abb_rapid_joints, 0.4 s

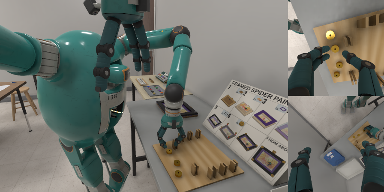R joints 96 81 -47 107 115 -116 -33, 370 -286 1195, 0 0 -100, 0 100 0, 126, tips 0 -75 146, 12 74 147, -12 74 147. L joints 108 26 -116 98 -80 49 112, 392 14 819, -1 1 -100, 89 45 0, 31, tips 0 25 145, 12 -24 147, -12 -24 147. Torso joints 483. Base. Camera 529 -545 1264, -39 84 -37, 91 42 -1
T_ROB_R: MoveAbsJ [95.6,80.6,-47.2,107.0,115.3,-115.6,-33.2], vmax, fine, tool0;
T_ROB_R: g_MoveTo 126.1;
T_ROB_R: Set_thumb [0.0,-74.9,145.6];
T_ROB_R: Set_index [11.5,73.7,146.7];
T_ROB_R: Set_middle [-11.5,73.7,146.7];
T_ROB_L: MoveAbsJ [108.3,26.4,-115.9,97.6,-79.8,48.6,112.0], vmax, fine, tool0;
T_ROB_L: g_MoveTo 31.4;
T_ROB_L: Set_thumb [0.0,24.6,145.3];
T_ROB_L: Set_index [11.5,-23.9,146.8];
T_ROB_L: Set_middle [-11.5,-24.0,146.6];
Set_torso [483.0];
Set_base [0.0,0.0,0.0];

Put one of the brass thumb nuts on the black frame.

T_ROB_R: Set_index [11.5,73.6,146.8];
T_ROB_R: Set_middle [-11.5,73.6,146.8];
T_ROB_L: MoveAbsJ [107.3,26.0,-116.3,96.9,-80.6,47.8,112.0], vmax, fine, tool0;
T_ROB_L: g_MoveTo 31.8;
T_ROB_L: Set_thumb [0.0,24.9,145.4];
T_ROB_L: Set_index [11.5,-24.3,146.9];
T_ROB_L: Set_middle [-11.5,-24.0,147.0];
Set_base [-0.2,-0.1,0.0];
